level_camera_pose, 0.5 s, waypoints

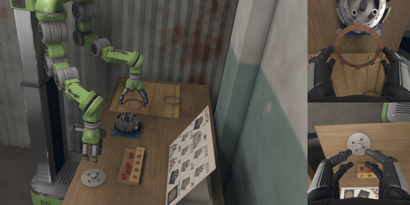R -185 853 972, 0 100 0, 10 0 99, 31, tips 18 -24 147, 18 23 146, -18 23 146, -18 -23 146. L -45 878 1462, 0 100 1, -99 -1 14, 119, tips 18 66 148, 18 -69 147, -18 -71 147, -18 71 147. Base. Camera 975, 4 51 86, 100 -8 0
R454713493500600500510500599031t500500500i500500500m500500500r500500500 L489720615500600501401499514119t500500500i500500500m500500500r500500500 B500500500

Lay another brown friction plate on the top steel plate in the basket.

L483721592500600500400500509104t500494502i500509503
